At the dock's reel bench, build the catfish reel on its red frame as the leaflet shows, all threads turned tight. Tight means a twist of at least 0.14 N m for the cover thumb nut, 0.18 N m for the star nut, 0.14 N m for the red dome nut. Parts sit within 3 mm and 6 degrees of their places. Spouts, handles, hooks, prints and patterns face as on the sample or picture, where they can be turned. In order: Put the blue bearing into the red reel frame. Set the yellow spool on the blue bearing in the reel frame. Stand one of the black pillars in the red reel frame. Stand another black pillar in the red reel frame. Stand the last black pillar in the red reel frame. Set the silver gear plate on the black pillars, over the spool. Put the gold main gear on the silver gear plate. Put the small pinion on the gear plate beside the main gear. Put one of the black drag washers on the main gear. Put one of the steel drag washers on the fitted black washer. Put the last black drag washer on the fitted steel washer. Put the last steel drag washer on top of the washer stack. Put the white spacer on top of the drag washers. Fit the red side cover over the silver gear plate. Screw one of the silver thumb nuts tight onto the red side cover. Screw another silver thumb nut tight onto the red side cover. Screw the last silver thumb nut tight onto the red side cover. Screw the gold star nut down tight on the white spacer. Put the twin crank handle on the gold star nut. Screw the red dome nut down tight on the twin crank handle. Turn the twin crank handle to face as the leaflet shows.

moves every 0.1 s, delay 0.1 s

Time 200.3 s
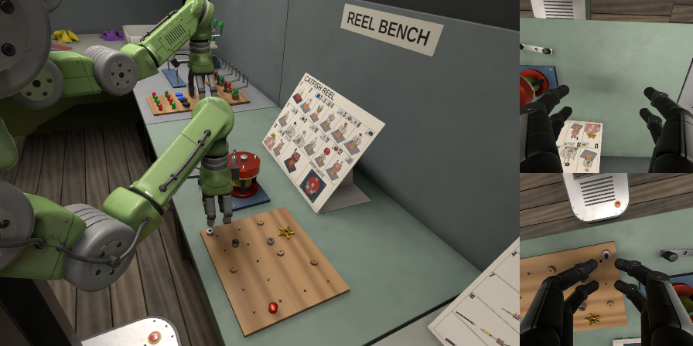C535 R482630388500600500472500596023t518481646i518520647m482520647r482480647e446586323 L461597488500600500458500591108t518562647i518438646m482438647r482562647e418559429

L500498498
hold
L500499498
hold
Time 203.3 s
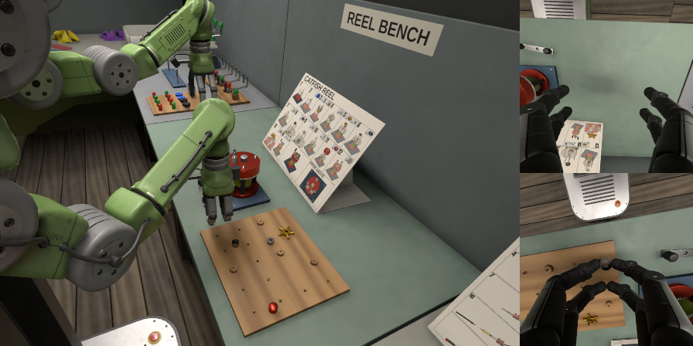C535 R483628390500600500469500595014t518485646i518515647m482508644r482492644e447586324 L461597488500600500458500591108t518562647i518438646m482438647r482562647e418559429

R525471534500475500500t500504498i500494498m500501500r500499500
R528477538500472500500t500505498i500493498m500501500r500500499
R528481539500470500500t500506498i500492497m500499499r500501499
R527483540500469500500t500507498i500490497m500497499r500503499
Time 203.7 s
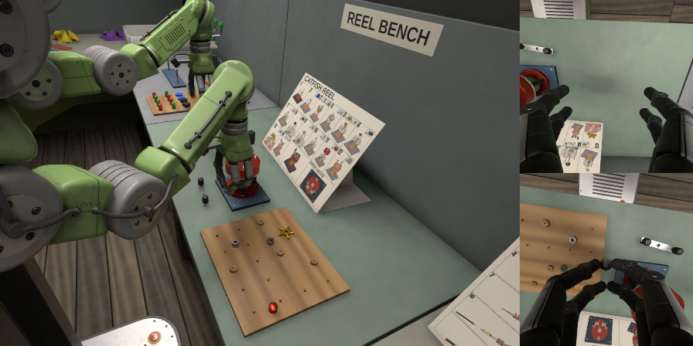C535 R493615404500600500439500580014t518485646i518515647m482508644r482492644e456575340 L461597488500600500458500591108t518562647i518438646m482438647r482562647e418559429

R525485541501469499500t500507497i500489496m500496498r500504499
R521486543502468499500t500508497i500487495m500495498r500505498
R515488545501468499500t500509496i500486494m500494497r500506497
R507492546501469499500m500494498r500505498
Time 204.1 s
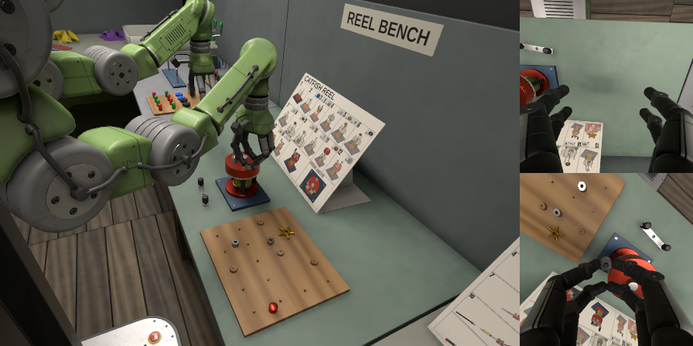C535 R504609422500600499410500544013t518485646i518515647m482507644r482494644e466564357 L461597488500600500458500591108t518562647i518438646m482438647r482562647e418559428

R500497544502472500500
R498506532502479500500i500487495
R497511520502487499500
R497509508
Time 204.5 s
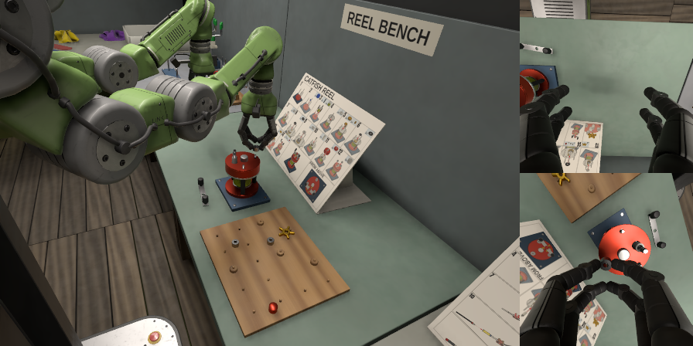C535 R505608440499600499400500505012t518485646i518514646m482506644r482494644e471554372 L461597488500600500458500591108t518562647i518438646m482438647r482562647e418559428

R499503501501499500500
L499499498
hold
hold
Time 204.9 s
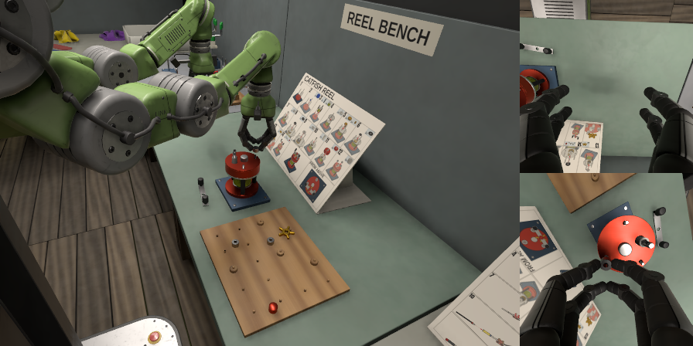C535 R505610443500600500400500500012t518485646i518514646m482506644r482494644e471554374 L461597488500600500458500591108t518562647i518438646m482438647r482562647e418559428

hold
R499503498
R499506498
R499507498
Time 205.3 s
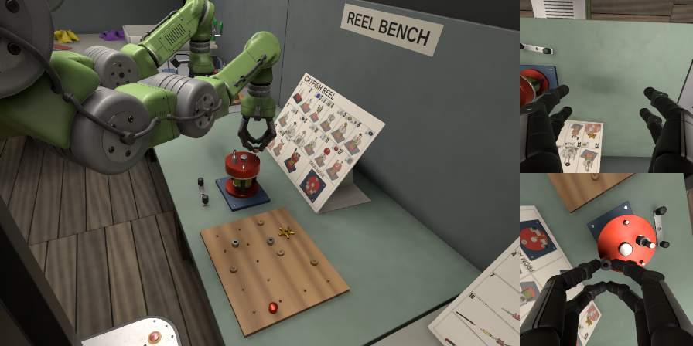C535 R505611443500600500400500501012t518485646i518514646m482506644r482494644e471554373 L461597488500600500458500591108t518562647i518438646m482438647r482562647e418559428

R499505498
R499506498
R499506498
hold
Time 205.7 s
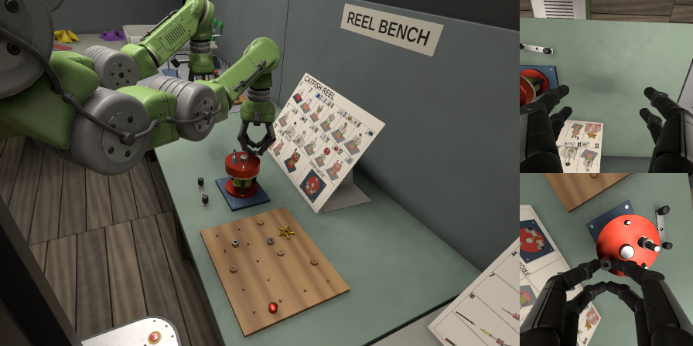C535 R505614442500600500400500501012t518485646i518514646m482506644r482494644e471556373 L461597488500600500458500591108t518562647i518438646m482438647r482562647e418559428

R500500499
hold
hold
R501499498500507499500
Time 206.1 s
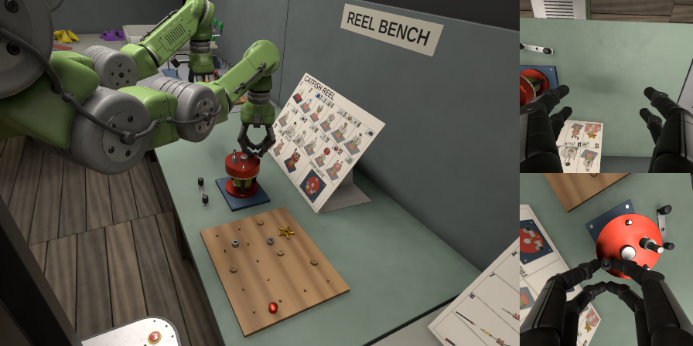C535 R505615442500600500400500501012t519486646i518514646m482506644r482494644e471556373 L461597488500600500458500591108t518562647i518438646m482438647r482562647e418559428

R502500498500518500500
R505500497500534500500
R507499496500549500500
R507499494500556500500
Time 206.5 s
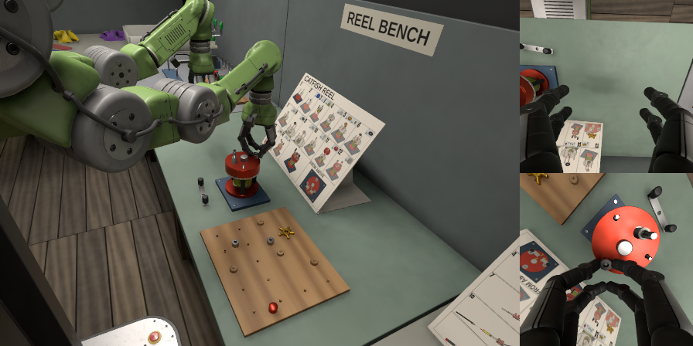C535 R506615442500600500407500537012t518486646i518514646m482506644r482494644e471557373 L461597488500600500458500591108t518562647i518438646m482438647r482562647e418559428

R506499493500557500500
R504499492500557499500
R503499491500557499500
R501500490500557500500
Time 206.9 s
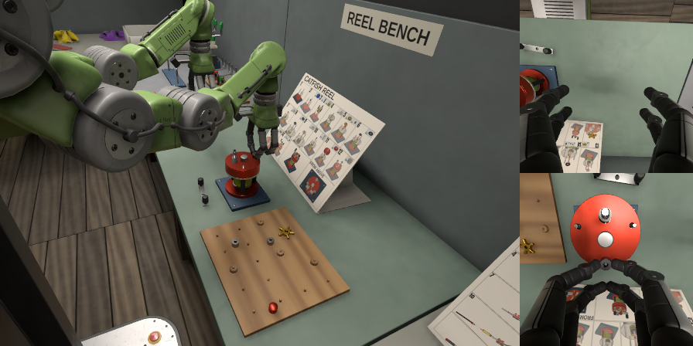C535 R509615440500600500466500594012t518485646i518514646m482506644r482494644e472560372 L461597488500600500458500591108t518562647i518438646m482438647r482562647e418559428

R499500490501557500500
R498499490500557500500
R496499491500553500500
R497500494500534500500
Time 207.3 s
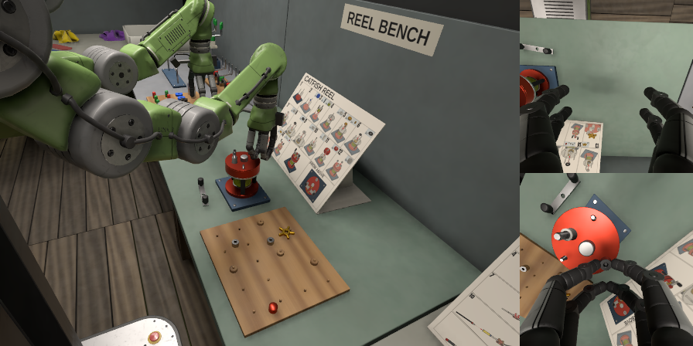C535 R509615436500600500548500588012t518485646i518514646m482506644r482494644e472564369 L461597488500600500458500591108t518562647i518438646m482438647r482562647e418559428

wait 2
R500499499500500500500
hold
Rt500507497i500491496m500496498r500504498
R500499499500498500500t500502499i500497499m500499499r500501499
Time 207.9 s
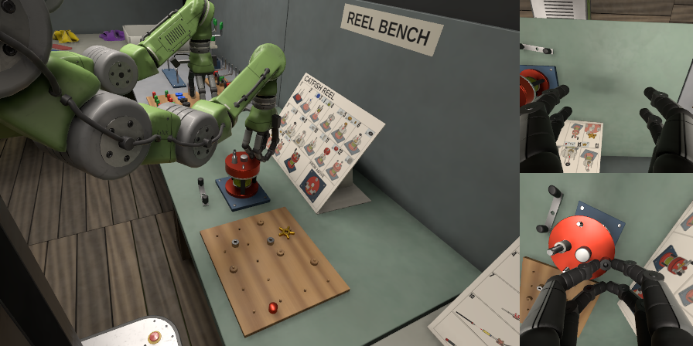C535 R508615435500600500565500576012t518485646i518514646m482506644r482494644e471566368 L461597488500600500458500591108t518562647i518438646m482438647r482562647e418559428

R500499500500492500500t500499500i500501500m500501500r500499500
R502500502500473500500t500499500i500501500m500501500r500499500
R503500505500452500500t500499500i500502500m500502500r500498500
R502499507500442500500
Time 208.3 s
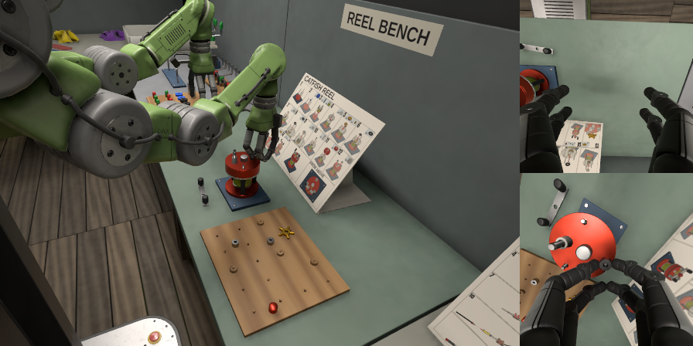C535 R509615436500600500549500587016t518483646i518515647m482507644r482492644e472565369 L461597488500600500458500591108t518562647i518438646m482438647r482562647e418559428

R499499508501440500500m500501500
R497498508501440500500
R496499507500440500500
R494499506500440500500
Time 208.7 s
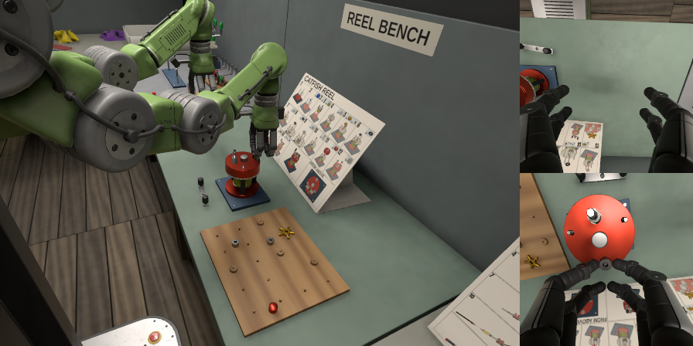C535 R509615440500600500465500594017t518483646i518517647m482509644r482491644e472560372 L461597488500600500458500591108t518562647i518438646m482438647r482562647e418559428

R492498505501440500500
R491499503501440500500t500501500m500505501r500495501
R491499501500444500500m500506502r500495502
R494499499500465500500r500495502
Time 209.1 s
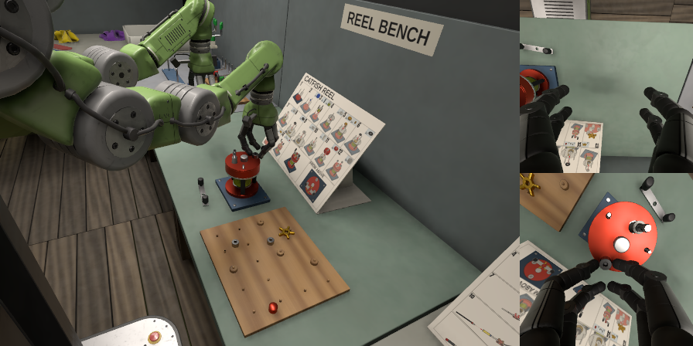C535 R506615443500600500405500531017t518483646i518517647m482509644r482490644e471558373 L461597488500600500458500591108t518562647i518438646m482438647r482562647e418559428

hold
hold
R500499498500500500500
hold
hold
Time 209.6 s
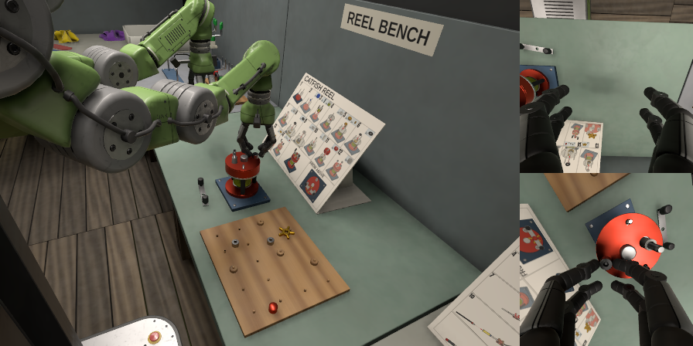C535 R505615443500600500400500500017t518483646i518517647m482514646r482486646e471557373 L461597488500600500458500591108t518562647i518438646m482438647r482562647e418559428

R499499498500502500500t500502500i500497500m500499501r500501501
R500499498500508500500t500505499i500493498m500495499r500505499e501494500 Le501501501
R504499498500528499500t500514494i500479491m500481492r500519492
R507500497500548499500t500522489i500469483m500471483r500529483
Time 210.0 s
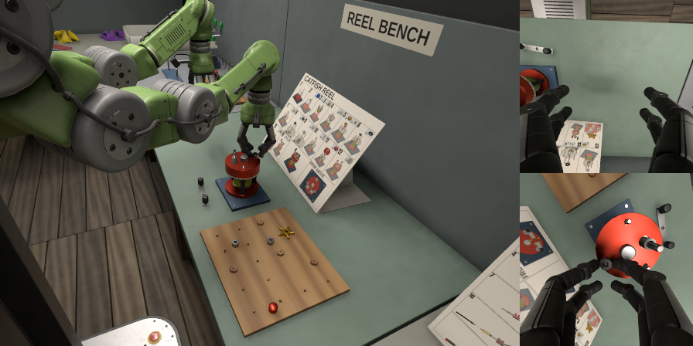C535 R505615443500600500400500505015t518484647i518515647m482513646r482487646e471556373 L461597488500600500458500591108t518562647i518438646m482438647r482562647e418559428

R508499495501557500500t500519490i500472485m500478487r500522487
R507499492501560500500t500518492i500475488m500484492r500516492
R505499491500560500500t500516493i500477489m500486493r500514493
R504499490500560500500t500515494i500478490m500487494r500513494
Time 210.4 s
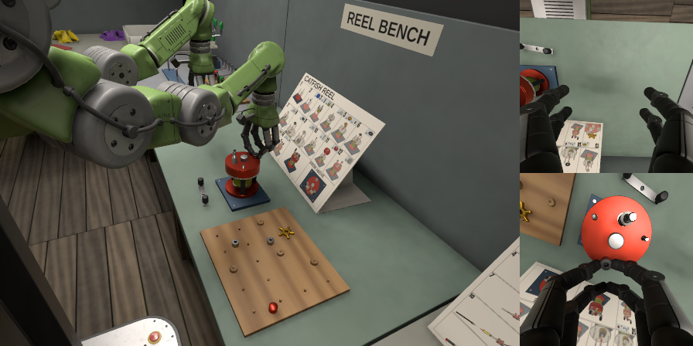C535 R508615441500600500433500574011t518486646i518514646m482505642r482495642e472558372 L461597488500600500458500591108t518562647i518438646m482438647r482562647e418559428

R502499490500560500500t500514494i500479491m500488494r500512494
R500499489500560500500i500481492m500489495r500511495
R498499489500560500500t500513495i500482493m500490496r500510496
R496499491500556500500i500483493m500491496r500509496
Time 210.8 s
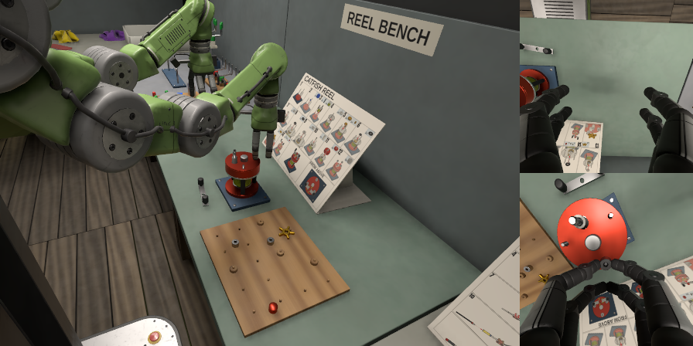C535 R509615437500600500516500599011t518486646i518514646m482505643r482494643e472562370 L461597488500600500458500591108t518562647i518438646m482438647r482562647e418559428

R497499494500535500500t500512495
R498499497500513500500t501511496i500485494m500493497r500507497
Rt501510496i500487495m500494498r500506498
Rt500509496i500488495m500495498r500505498
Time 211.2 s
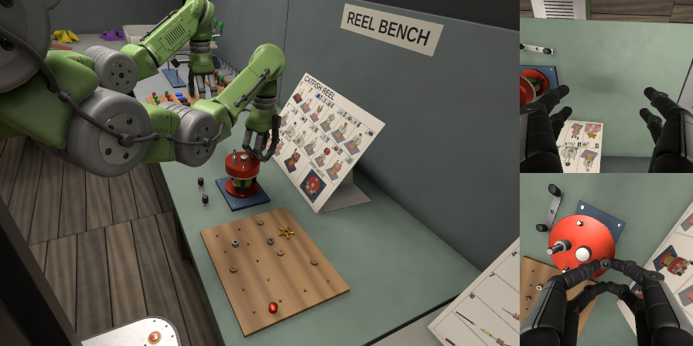C535 R508615435500600500564500576012t518486646i518514646m482506643r482494643e471565368 L461597488500600500458500591108t518562647i518438646m482438647r482562647e418559428

Rt500507498i500491497m500497499r500503499
R500499499500498500500t500502499i500497499m500499499r500501499
R500499500500492500500t500499500i500501500m500500499r500500499
R502499502500473500500t500499500i500501500m500501500r500499500
